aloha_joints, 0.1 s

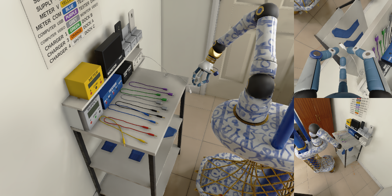R joints 86 47 36 113 11 40 -84, 375 -238 828, 34 47 -82, 86 20 47, 25, tips 0 -20 146, 18 10 146, -18 10 146. Torso joints 515. Base. Camera 180 912 1749, 31 -67 -67, -92 -38 -4
[1.504, 0.828, 0.633, 1.971, 0.187, 0.697, -1.473, 0.17, 0.000, -0.020, 0.146, 0.018, 0.010, 0.146, -0.018, 0.010, 0.146, 0.515, 0.000, 0.000, 0.000]

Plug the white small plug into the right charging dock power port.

[1.493, 0.843, 0.628, 1.970, 0.185, 0.680, -1.472, 0.18, 0.000, -0.020, 0.146, 0.018, 0.010, 0.146, -0.018, 0.010, 0.147, 0.515, 0.000, 0.000, 0.000]
